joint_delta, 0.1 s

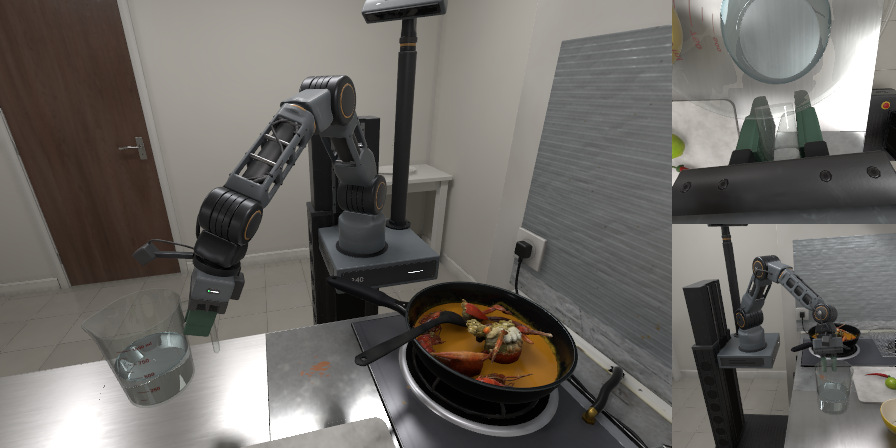R joints 40 30 92 -24 42 58, 445 -395 155, 6 -40 -91, -99 -12 -1, 22. Torso joints 528. Camera 913 -265 503, -90 20 -39, 22 98 -2

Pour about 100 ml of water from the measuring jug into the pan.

R481422550536511407478
